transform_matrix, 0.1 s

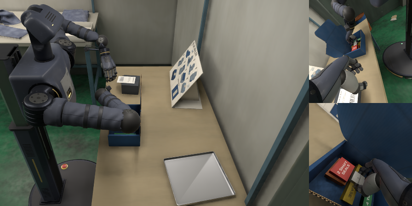R 372 38 832, 0 0 -100, 100 -4 0, 28, tips 15 25 124, 20 68 125, 4 68 125, -13 62 122, -28 64 109. L 258 351 916, 0 0 -100, -34 94 0, 34, tips 15 -23 124, 21 -72 125, 4 -71 125, -12 -72 122, -28 -74 109. Base. Camera 411 -963 1780, 9 77 -63, 100 -8 4
right matrix: 0.036 0.999 0.004 0.372 0.999 -0.036 -0.001 0.038 -0.001 0.005 -1.000 0.832; gripper: 0.028; thumb: 0.015 0.025 0.124; index: 0.020 0.068 0.125; middle: 0.004 0.068 0.125; ring: -0.013 0.062 0.122; little: -0.028 0.064 0.109
left matrix: -0.939 -0.343 -0.002 0.258 -0.343 0.939 -0.003 0.351 0.003 -0.002 -1.000 0.916; gripper: 0.034; thumb: 0.015 -0.023 0.124; index: 0.021 -0.072 0.125; middle: 0.004 -0.071 0.125; ring: -0.012 -0.072 0.122; little: -0.028 -0.074 0.109
base: 0.000 0.000 0.000

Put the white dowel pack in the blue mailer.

right matrix: 0.036 0.999 0.000 0.371 0.999 -0.036 -0.004 0.038 -0.004 0.000 -1.000 0.831; gripper: 0.029; thumb: 0.015 0.024 0.124; index: 0.020 0.069 0.125; middle: 0.004 0.070 0.125; ring: -0.013 0.064 0.122; little: -0.028 0.066 0.109
left thumb: 0.015 -0.022 0.124; index: 0.021 -0.071 0.125; ring: -0.012 -0.072 0.121; little: -0.028 -0.073 0.109
